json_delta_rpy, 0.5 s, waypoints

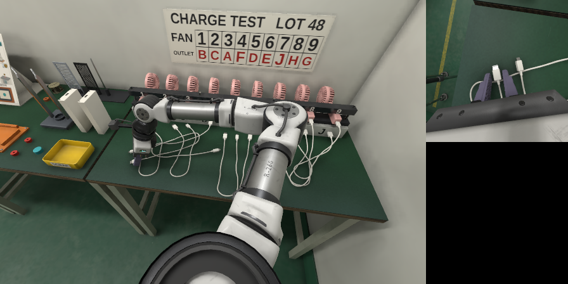R 656 253 797, -11 40 -91, 97 25 0, 25. Base. Camera 247 -3 1343, 66 -2 -75, -4 -100 0

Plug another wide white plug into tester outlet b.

{"arm": {"position": {"x": -1.0, "y": -0.1, "z": -3.9}, "rotation": {"roll": 0.1, "pitch": 0.1, "yaw": 0.0}, "grip": 0.00}, "base": {"forward": 0.0, "left": 0.1, "turn_left": 0.0}}
